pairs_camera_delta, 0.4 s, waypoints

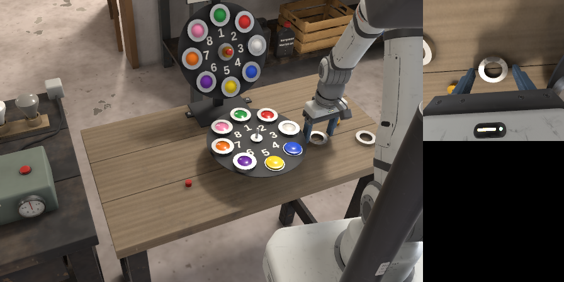R 312 -19 1236, -2 73 68, -92 26 -31, 73. Camera 847, 2 -73 -68

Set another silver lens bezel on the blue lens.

position x=+0 y=+6 z=+5 rotation rx=+0.0 ry=+0.1 rz=+0.0
